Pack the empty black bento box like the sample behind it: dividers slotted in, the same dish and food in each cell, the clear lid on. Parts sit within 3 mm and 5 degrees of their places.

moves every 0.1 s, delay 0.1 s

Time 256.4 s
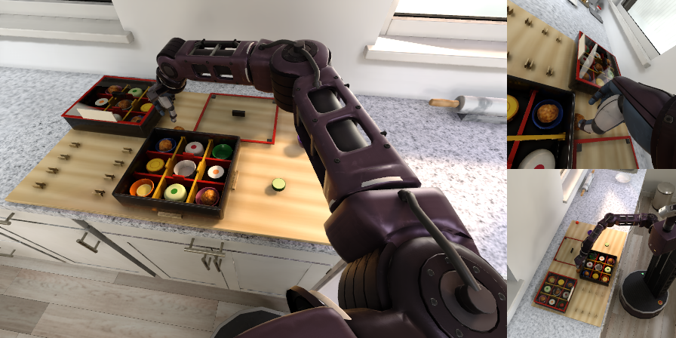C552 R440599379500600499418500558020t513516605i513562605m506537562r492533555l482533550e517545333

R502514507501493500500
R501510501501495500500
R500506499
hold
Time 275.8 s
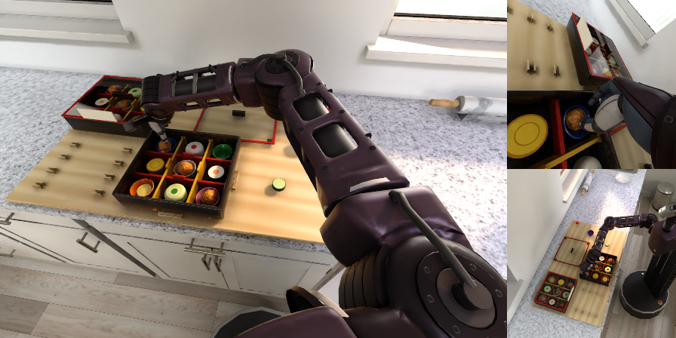C552 R434609368500600500439500580017t513519605i513560605m505537563r492534555l482533550e512549332

R501488498
R502487496
R503489495
R503492494
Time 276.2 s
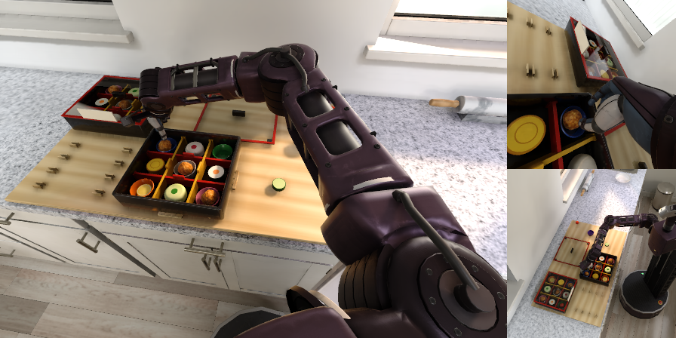C552 R435605367500600500439500580017t513519605i513560605m505537563r492534555l482533550e513547332

hold
hold
R500499499
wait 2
R500491498500505500500t500498500i500502501
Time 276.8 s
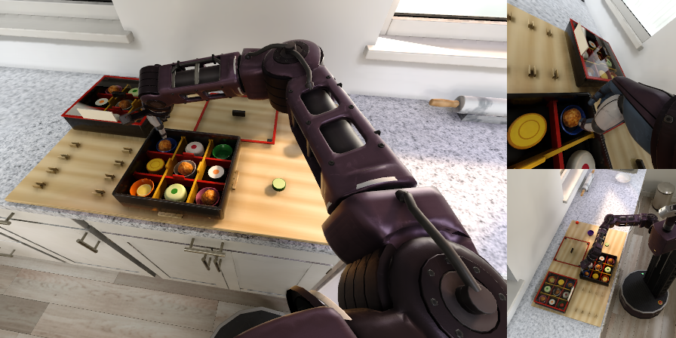C552 R435603366500600500439500579017t513519605i513560605m505537563r492534555l482533550e515545332

R499483498500510500500
R498483496501515500500
R498491494501518500500e489490496
R499503494500517500500
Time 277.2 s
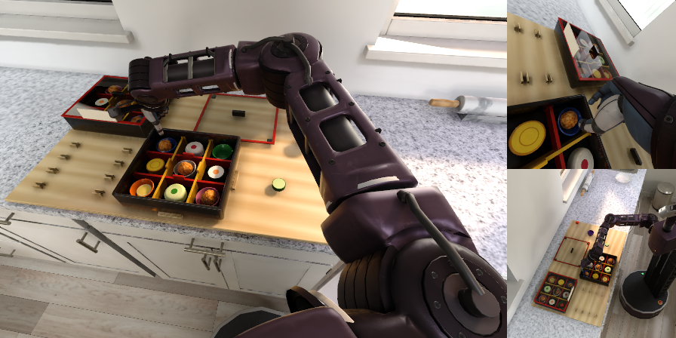C552 R435599366500600501451499587020t513517605i513562606m505537563r492534555l482533550e513543332

R499510496500514500500
R500512498500509500500
R500509499500505500500
R500505499
